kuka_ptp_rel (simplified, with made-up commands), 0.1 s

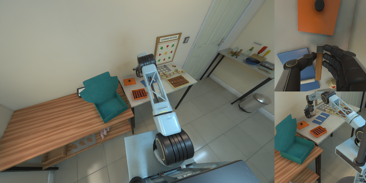R joints -1 69 -13 54 17 53 -18, 980 -67 73, 10 1 -99, 99 10 10, 18, tips 0 -23 175, 30 18 178, 0 18 178, -30 18 178. Torso joints 611. Camera 16 186 918, 62 -14 -77, -22 -98 0

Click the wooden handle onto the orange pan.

PTP_REL {A1 0.03, A2 -2.62, A3 0.07, A4 5.19, A5 0.39, A6 -2.23, A7 -1.18}
GRIP(3.2)
